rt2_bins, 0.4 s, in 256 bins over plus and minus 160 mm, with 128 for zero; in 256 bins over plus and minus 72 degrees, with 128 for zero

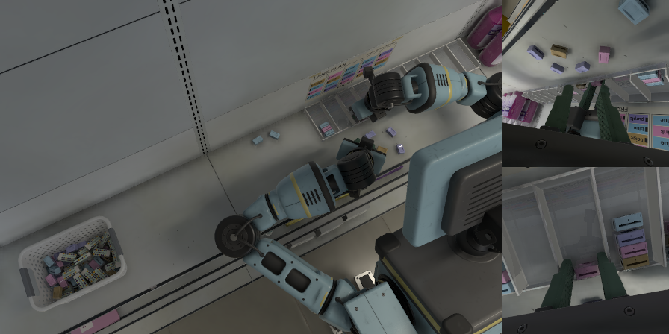R 532 -68 1018, 16 0 -99, 1 -100 0, 31. L 425 8 1097, 39 -57 -72, 78 62 -7, 31. Base. Camera 177 484 2136, 30 -16 -94, -44 -90 1

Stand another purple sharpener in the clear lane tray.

0 123 125 160 128 129 130 184 128 128 128 128 128 128 154 128 128 128
